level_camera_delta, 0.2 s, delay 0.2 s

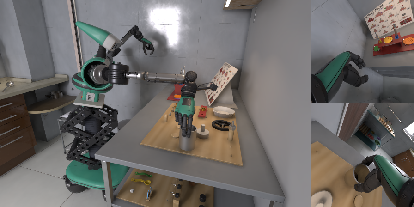R 138 359 650, 1 100 0, -30 0 -95, 64, tips 15 8 125, 24 87 126, 6 87 125, -9 41 58, -21 40 52. L -57 118 1576, 6 100 2, -98 6 -21, 28, tips 16 -25 124, 24 -68 126, 6 -68 125, -10 -40 66, -22 -39 59. Base. Camera 447, 0 35 94, 100 0 0

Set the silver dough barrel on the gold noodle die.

R505446530500492500485t501521498i499489500m500491499r499501499l500500499 L500500500500500500499t500500500i500500500m500500500r500500500l500500500 B500500500
